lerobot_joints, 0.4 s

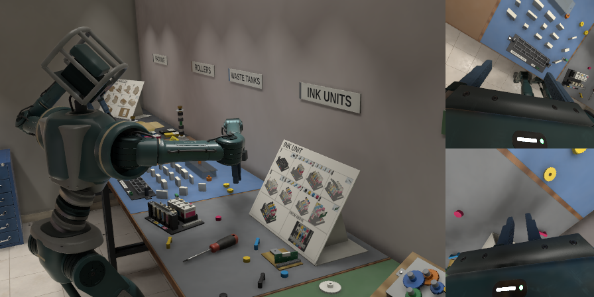R joints 84 34 -84 80 -98 93 -72, 545 -191 93, 2 -4 -100, 89 46 0, 24. L joints -1 85 47 121 109 -111 35, 316 387 319, 33 -16 -93, -2 -99 16, 110. Torso joints 368. Base. Camera -704 -1433 703, 66 70 -27, 72 -70 -4
{"right_j1.pos": 83.5, "right_j2.pos": 33.7, "right_j3.pos": -83.6, "right_j4.pos": 79.8, "right_j5.pos": -98.0, "right_j6.pos": 92.6, "right_j7.pos": -71.9, "right_grip.pos": 22, "left_j1.pos": -0.9, "left_j2.pos": 84.8, "left_j3.pos": 47.2, "left_j4.pos": 121.0, "left_j5.pos": 108.6, "left_j6.pos": -110.7, "left_j7.pos": 35.3, "left_grip.pos": 100, "t1.pos": 368.3, "forward.pos": 0.0, "left.pos": 0.0, "turn_left.pos": 0.0}

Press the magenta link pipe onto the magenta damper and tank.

{"right_j1.pos": 83.1, "right_j2.pos": 30.3, "right_j3.pos": -85.3, "right_j4.pos": 59.5, "right_j5.pos": -99.8, "right_j6.pos": 85.0, "right_j7.pos": -123.8, "right_grip.pos": 22, "left_j1.pos": -0.9, "left_j2.pos": 84.8, "left_j3.pos": 47.2, "left_j4.pos": 121.0, "left_j5.pos": 108.6, "left_j6.pos": -110.7, "left_j7.pos": 35.3, "left_grip.pos": 100, "t1.pos": 368.3, "forward.pos": 0.0, "left.pos": -0.1, "turn_left.pos": 0.0}
